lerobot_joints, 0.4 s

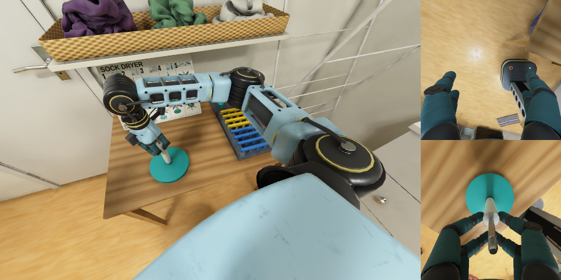R joints 82 27 -79 103 -96 100 52, 432 -57 157, -1 -3 -100, -92 -39 2, 19, tips 18 -17 131, 19 18 131, -19 6 127, -19 -5 127. L joints 22 103 -10 123 -73 94 -60, 354 379 236, 0 0 -100, 0 -100 0, 112, tips 19 66 131, 19 -66 131, -19 -66 131, -19 66 131. Torso joints 630. Base. Head -38 54. Camera 111 -43 570, 46 -36 -81, -62 -79 0
{"right_j1.pos": 81.6, "right_j2.pos": 26.8, "right_j3.pos": -78.9, "right_j4.pos": 102.5, "right_j5.pos": -95.7, "right_j6.pos": 100.4, "right_j7.pos": 51.6, "right_grip.pos": 17, "right_thumb_x.pos": 18.4, "right_thumb_y.pos": -17.0, "right_thumb_z.pos": 130.7, "right_index_x.pos": 18.6, "right_index_y.pos": 17.9, "right_index_z.pos": 131.0, "right_middle_x.pos": -18.6, "right_middle_y.pos": 5.8, "right_middle_z.pos": 127.1, "right_ring_x.pos": -18.6, "right_ring_y.pos": -5.3, "right_ring_z.pos": 127.2, "left_j1.pos": 21.9, "left_j2.pos": 103.0, "left_j3.pos": -10.1, "left_j4.pos": 122.8, "left_j5.pos": -73.2, "left_j6.pos": 93.5, "left_j7.pos": -60.2, "left_grip.pos": 100, "left_thumb_x.pos": 18.6, "left_thumb_y.pos": 66.1, "left_thumb_z.pos": 131.0, "left_index_x.pos": 18.6, "left_index_y.pos": -66.1, "left_index_z.pos": 131.0, "left_middle_x.pos": -18.6, "left_middle_y.pos": -66.1, "left_middle_z.pos": 131.0, "left_ring_x.pos": -18.6, "left_ring_y.pos": 66.1, "left_ring_z.pos": 131.0, "t1.pos": 629.6, "forward.pos": 0.0, "left.pos": 0.0, "turn_left.pos": 0.0, "pan.pos": -38.0, "tilt.pos": 54.0}

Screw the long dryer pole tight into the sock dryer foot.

{"right_j1.pos": 80.6, "right_j2.pos": 26.5, "right_j3.pos": -77.2, "right_j4.pos": 98.7, "right_j5.pos": -96.0, "right_j6.pos": 100.3, "right_j7.pos": 103.5, "right_grip.pos": 3, "right_thumb_x.pos": 18.5, "right_thumb_y.pos": -0.3, "right_thumb_z.pos": 124.5, "right_index_x.pos": 18.6, "right_index_y.pos": -6.5, "right_index_z.pos": 120.5, "right_middle_x.pos": -18.6, "right_middle_y.pos": -5.2, "right_middle_z.pos": 122.1, "right_ring_x.pos": -18.6, "right_ring_y.pos": 5.7, "right_ring_z.pos": 122.2, "left_j1.pos": 22.1, "left_j2.pos": 103.1, "left_j3.pos": -10.2, "left_j4.pos": 122.9, "left_j5.pos": -73.0, "left_j6.pos": 93.5, "left_j7.pos": -60.2, "left_grip.pos": 100, "left_thumb_x.pos": 18.6, "left_thumb_y.pos": 66.1, "left_thumb_z.pos": 131.0, "left_index_x.pos": 18.6, "left_index_y.pos": -66.1, "left_index_z.pos": 131.0, "left_middle_x.pos": -18.6, "left_middle_y.pos": -66.1, "left_middle_z.pos": 131.0, "left_ring_x.pos": -18.6, "left_ring_y.pos": 66.1, "left_ring_z.pos": 131.0, "t1.pos": 629.0, "forward.pos": -0.1, "left.pos": 0.1, "turn_left.pos": 0.0, "pan.pos": -37.9, "tilt.pos": 54.0}
